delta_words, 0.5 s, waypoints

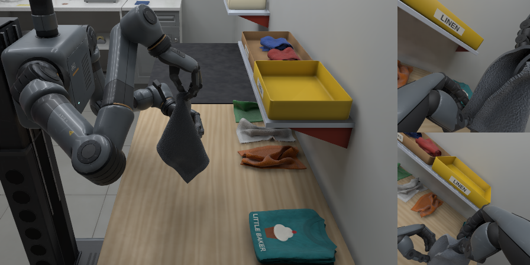R -36 416 913, 0 100 0, 100 0 2, 0, tips 15 43 121, 24 56 125, 6 58 125, -13 51 121. L -32 574 940, -1 34 -94, -100 -1 0, 14, tips 17 -32 124, 25 -63 125, 6 -62 125, -14 -61 121. Base. Camera 782, 0 51 86, 100 0 0

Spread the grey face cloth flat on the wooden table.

R right 0t507531483i498480490m500487494r500500500 L left 5 close 14t503471489i499519494m500513496r501508500 B500500500
